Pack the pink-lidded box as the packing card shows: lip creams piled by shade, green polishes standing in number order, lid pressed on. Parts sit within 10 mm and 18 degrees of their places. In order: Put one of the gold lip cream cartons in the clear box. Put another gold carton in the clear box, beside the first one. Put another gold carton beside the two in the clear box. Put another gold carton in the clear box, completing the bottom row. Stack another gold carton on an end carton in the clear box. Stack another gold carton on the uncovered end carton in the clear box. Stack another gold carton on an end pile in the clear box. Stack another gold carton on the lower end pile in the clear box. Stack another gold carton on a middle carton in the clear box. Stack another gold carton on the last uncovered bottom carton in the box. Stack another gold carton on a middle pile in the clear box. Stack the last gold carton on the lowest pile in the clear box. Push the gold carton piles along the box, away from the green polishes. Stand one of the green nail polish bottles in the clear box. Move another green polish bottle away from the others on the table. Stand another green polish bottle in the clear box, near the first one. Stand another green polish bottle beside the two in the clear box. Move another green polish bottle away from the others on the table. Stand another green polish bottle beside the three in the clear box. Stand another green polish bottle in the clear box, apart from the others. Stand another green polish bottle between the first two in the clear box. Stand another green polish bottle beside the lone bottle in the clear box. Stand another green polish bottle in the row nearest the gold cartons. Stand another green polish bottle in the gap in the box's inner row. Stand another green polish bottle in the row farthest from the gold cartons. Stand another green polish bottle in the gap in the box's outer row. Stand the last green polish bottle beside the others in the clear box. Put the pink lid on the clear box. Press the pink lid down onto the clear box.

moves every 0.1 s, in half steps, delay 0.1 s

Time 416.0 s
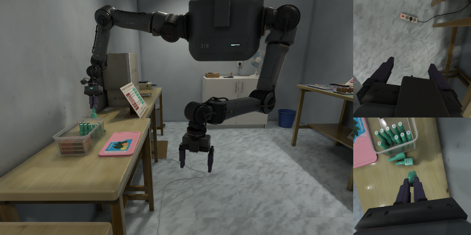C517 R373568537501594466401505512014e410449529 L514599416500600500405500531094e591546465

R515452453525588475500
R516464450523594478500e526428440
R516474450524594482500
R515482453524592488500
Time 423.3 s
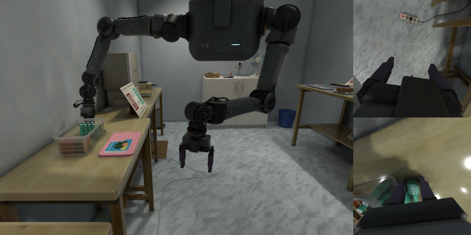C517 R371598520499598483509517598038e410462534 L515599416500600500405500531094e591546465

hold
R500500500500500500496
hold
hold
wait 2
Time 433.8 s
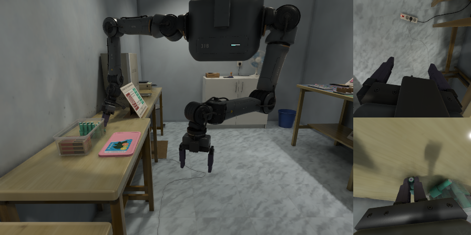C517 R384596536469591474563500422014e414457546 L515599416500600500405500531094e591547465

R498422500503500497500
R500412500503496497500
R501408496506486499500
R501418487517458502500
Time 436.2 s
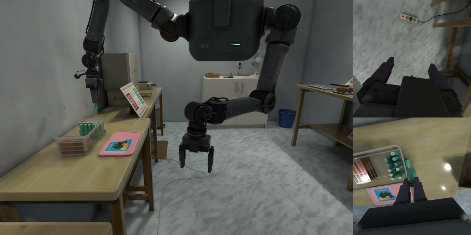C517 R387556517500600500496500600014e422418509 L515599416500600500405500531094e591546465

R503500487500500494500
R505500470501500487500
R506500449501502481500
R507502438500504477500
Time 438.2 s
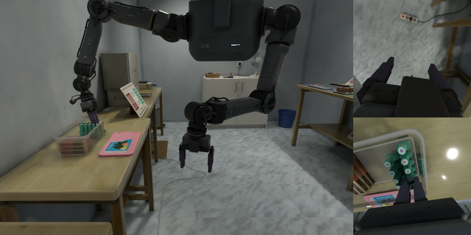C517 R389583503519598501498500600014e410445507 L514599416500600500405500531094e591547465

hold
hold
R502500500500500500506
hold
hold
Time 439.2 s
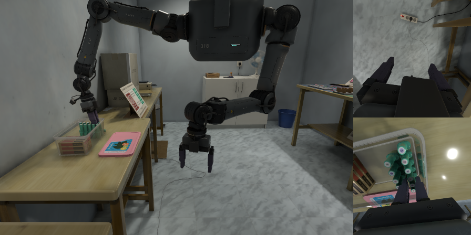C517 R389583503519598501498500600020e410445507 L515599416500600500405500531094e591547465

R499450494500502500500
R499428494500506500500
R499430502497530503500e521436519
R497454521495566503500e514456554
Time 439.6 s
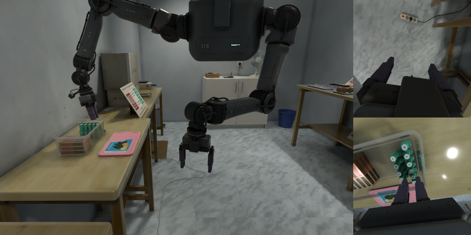C517 R388573502519598500500500600020e413435507 L515599416500600500405500531094e591547465

R497480536492588502500e508480581
R497500538489596499500e505498583
R497510538488596495500
R495514538485594491500
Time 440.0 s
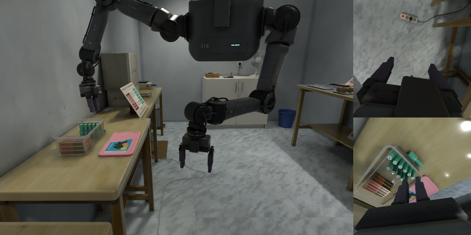C517 R388567508512598485557506582020e416429522 L514600416500600500405500531094e591547465

R495522538484592487500
R497532536483588484500
R497540528486570485500
R498546515489540490500
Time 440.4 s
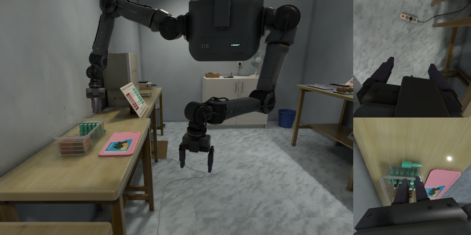C517 R387572516504595468597504524020e416435537 L514599416500600500405500531094e591547465

R498538507495518497500
R499522502
R500508500500502500500
R500504500
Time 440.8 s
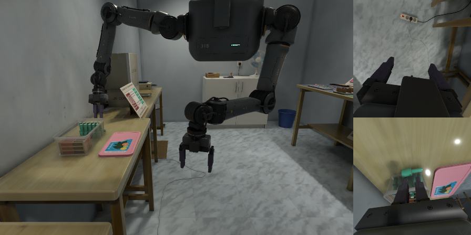C517 R386579519502593463600500505020e414443541 L515599416500600500405500531094e591547465

hold
hold
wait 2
R500498500500500500540
R500498500500500500540
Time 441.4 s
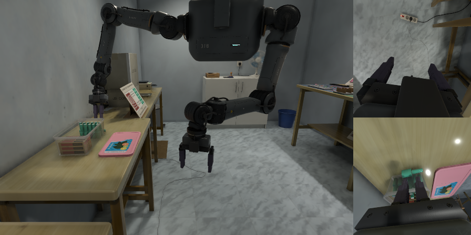C517 R386580519502593462600500504020e414444541 L515599416500600500405500531094e591547465

R500500500500500500540
R500500500500500500540
R500500500500500500540
R500500500500500500540
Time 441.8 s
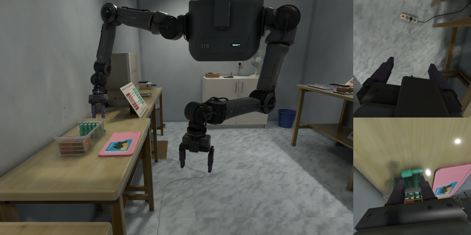C517 R386580519501593462600500504047e414444541 L515599416500600500405500531094e591547465

R500500500500500500540
hold
hold
hold
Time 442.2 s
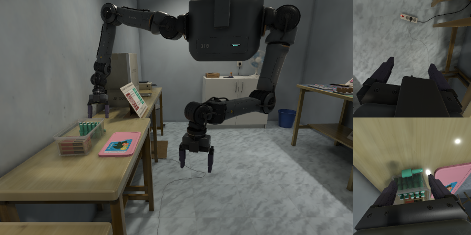C517 R386580519502593462600500504090e414444541 L515599416500600500405500531094e591547465

hold
hold
R500504500
R501510498498500500500
R501516498
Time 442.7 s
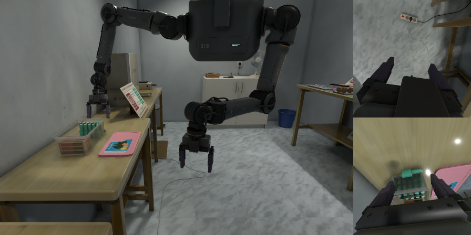C517 R386580519501593462600500504094e414444541 L514599416500600500405500531094e591547465

R500518498498500499500
R500518498496500499500
R501518498
R501518498496500501500
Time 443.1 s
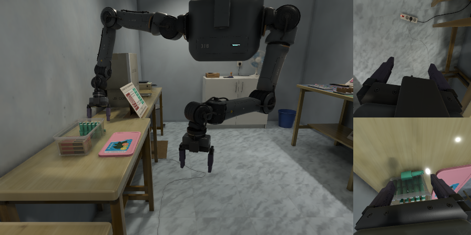C517 R386584518502592460600500504094e413448541 L514599416500600500405500531094e591547465

R501518498
R500518498498500499500
R501518496496500499500
R501518496
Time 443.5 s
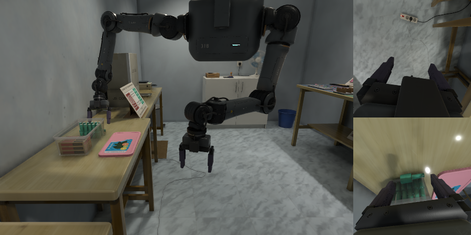C517 R387588517502591458600500504094e413453542 L515599416500600500405500531094e591547465

R500522494498500500500
R501526489
R500530485
R501528487
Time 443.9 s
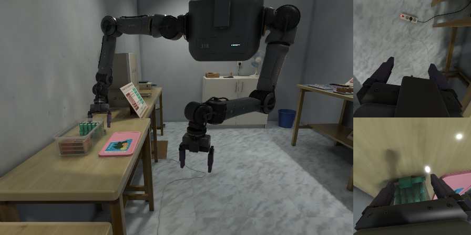C517 R387594516502590456600500505094e412458542 L515599416500600500405500531094e591547465

R500522492
R499512494
hold
hold
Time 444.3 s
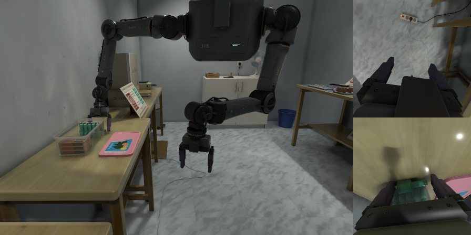C517 R387598514502590456600500505094e412463542 L515599416500600500405500531094e591547465

hold
R500500500500500500496
hold
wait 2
R500500500500500500496
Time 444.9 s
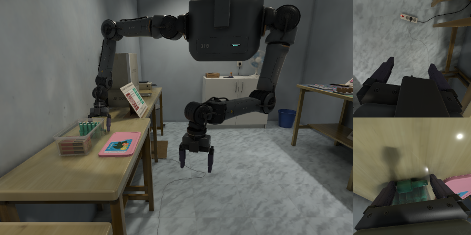C517 R387598514502590456600500504090e412463542 L515599416500600500405500531094e591547465

hold
R500500500500500500496
hold
R500500500500500500496
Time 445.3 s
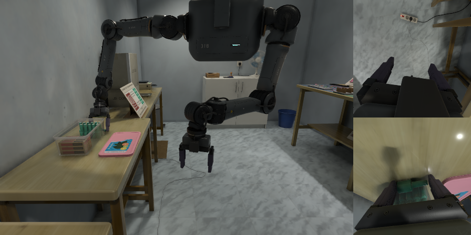C517 R387598514502590456600500504082e412463542 L515599416500600500405500531094e591547465

hold
R500500500500500500496
hold
R500500500500500500496
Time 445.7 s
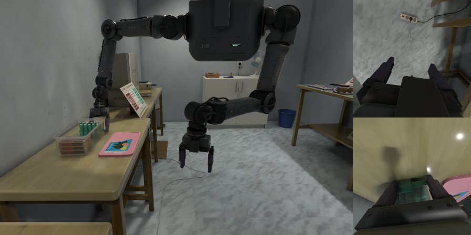C517 R387598514502590456600500504075e412463542 L515599416500600500405500531094e591547465

hold
R500500500500500500496
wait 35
R499492504
R501480510
R499472519504500501500
R494468526510500499500
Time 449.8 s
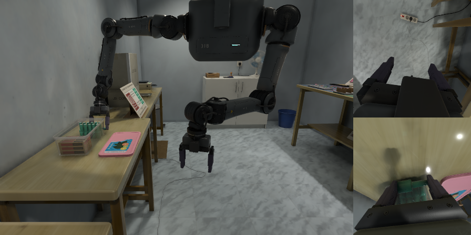C517 R387595515502590457600500504075e412461542 L515599416500600500405500531094e591547465

R489472532516500500500
R486482533523500502500
R486490533529500501500
R486492533531500500500
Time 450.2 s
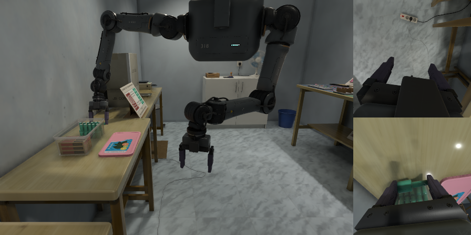C517 R384590522501596471600500504075e413452541 L514599416500600500405500531094e591547465

R487494530531500500500
R488498528532500502500
R488500528533500502500
R490500525533500500500
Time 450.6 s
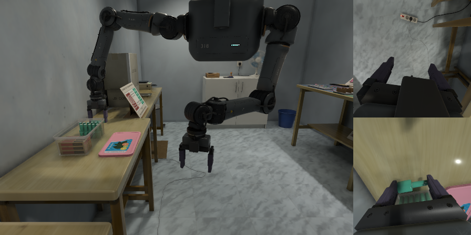C517 R382589529500600494600500504075e413449539 L515599416500600500405500531094e591547465

R489502521531500500500
R491504521532500502500
R493506520532500502500
R493506520532500502500
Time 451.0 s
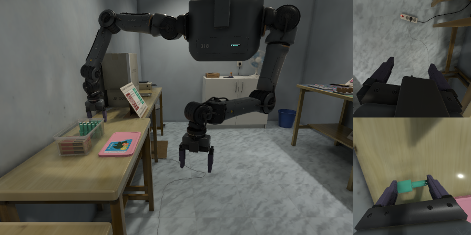C517 R379589534499598518600500504075e411453538 L515599416500600500405500531094e591547465

R492508518532500502500
R492508518531500500500
R494510516527500501500
R495512514523500502500
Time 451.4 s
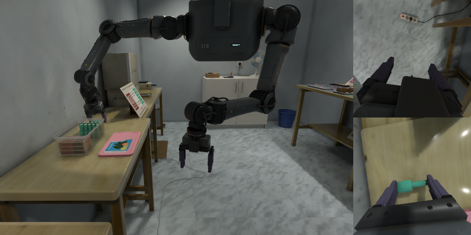C517 R378591538498593538600500504075e411464537 L515599416500600500405500531094e591547465

R499518511516500500500
R500524506510500499500
R500524502
R500516500
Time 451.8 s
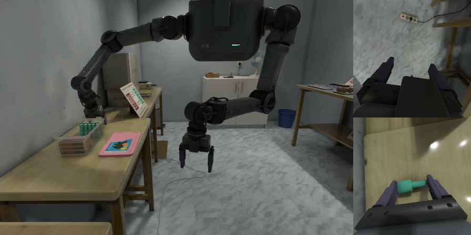C517 R377595540498587550600500504075e411477537 L515599416500600500405500531094e591547465

R498508500
hold
hold
hold
hold
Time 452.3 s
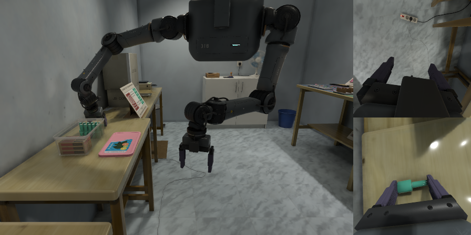C517 R377597540498587550600500504075e412480537 L515599416500600500405500531094e591547465

R500500500500500500519
hold
hold
hold
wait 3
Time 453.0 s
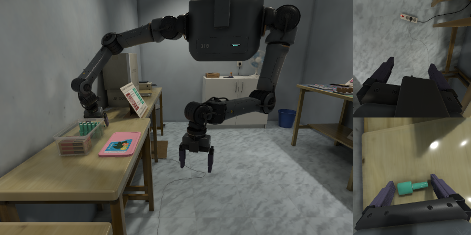C517 R377597540498587550600500504094e412480537 L515599416500600500405500531094e591547465

hold
R500496500
R500478500
R500458500500494498500
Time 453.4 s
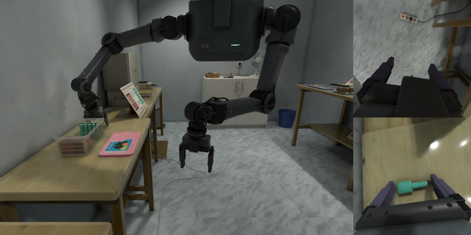C517 R377596540498587550600500504094e412479537 L515599416500600500405500531094e591547465

R504442499493474496500
R512438497485450489500
R521454501482426486500
R529472499480408486500
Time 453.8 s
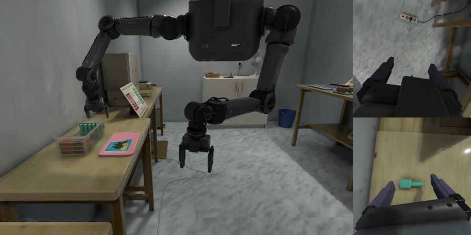C517 R379584539489590542595496532094e411460537 L514599416500600500405500531094e591547465

R532484498483400490500
R528490497487398497500
R524492496493402504500e505466480
R522492497497410511500
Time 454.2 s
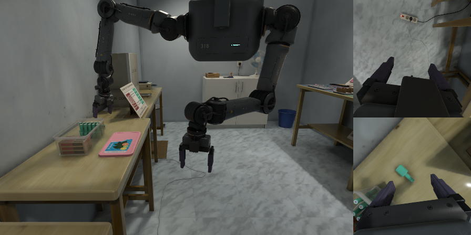C517 R385581539472595517547498588094e413440533 L515599416500600500405500531094e591547465

R520494497499426513500
R514496499501446510500
R506500500500470508500
R502500500499486504500
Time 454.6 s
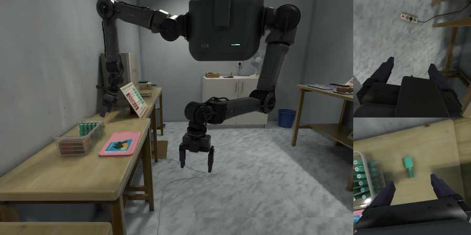C517 R389579539461592500499500600094e413439531 L515599416500600500405500531094e591546465

hold
hold
R500502500
hold
hold
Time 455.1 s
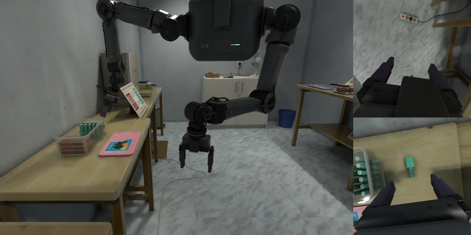C517 R389579539459591498495500600094e413439531 L515599416500600500405500531094e591546465

R500502500500500500496
R498510499
R496520499
R493526498
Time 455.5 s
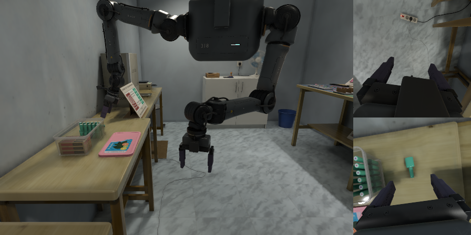C517 R389581538460591498495500600094e413440531 L515599416500600500405500531094e591546465

R493528498500498500500
R494528500500498500496
R494528500
R491530498500500500496
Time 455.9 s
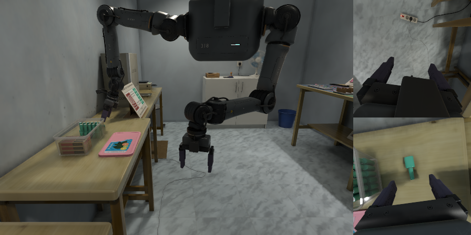C517 R387587538460591498495500600086e412446534 L515599416500600500405500531094e591546465

R491532496
R487534499500500500496
R485532500
R489524499500500502496
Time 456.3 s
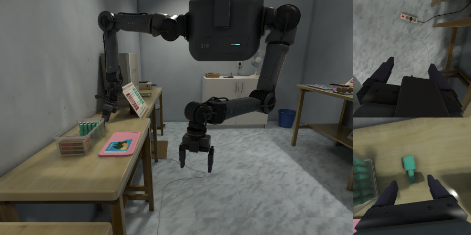C517 R385595538460592497494500600078e411453536 L515599416500600500405500531094e591546465

R494516500
R496508501500500500496
hold
R500498500500500500496
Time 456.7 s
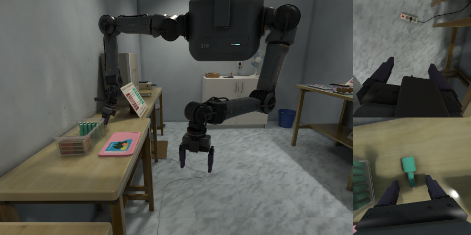C517 R384598538459591497494500600070e411457538 L515599416500600500405500531094e591546465

hold
R500500500500500500496
hold
R500500500500500500497
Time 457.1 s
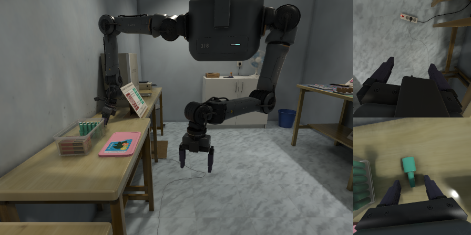C517 R384598538459591497494500600062e411457538 L515599416500600500405500531094e591546465

hold
R500500500500500500497
hold
R500500500500500500497
